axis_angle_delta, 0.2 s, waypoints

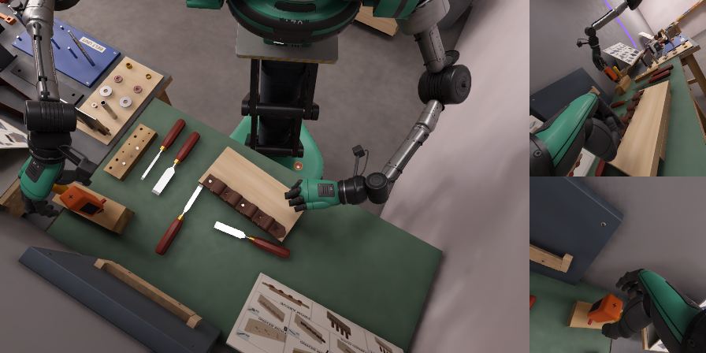R 501 -467 1062, -1 0 -100, 77 -64 -1, 74, tips 15 2 124, 21 91 125, 4 92 125, -12 92 122, -28 93 108. L 431 34 928, 3 -50 -87, -6 87 -50, 0, tips 21 -44 81, 18 -48 125, 6 -44 74, -10 -40 66, -22 -39 60. Base. Camera 663 -55 1732, -33 2 -94, -5 100 4

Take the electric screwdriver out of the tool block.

right position: 0.0 0.0 -0.1; rotation: -0.52 -0.06 -0.85 0.3; thumb: 0.0 0.0 0.0; index: 0.0 0.0 0.0; middle: 0.0 0.0 0.0; ring: 0.0 0.0 0.0; little: 0.0 0.0 0.0
left position: 0.0 0.0 0.0; thumb: 0.0 0.0 0.0; index: -0.1 0.0 0.0; ring: 0.0 0.0 0.0; little: 0.0 0.0 0.0
base: 0.0 0.0 0.0
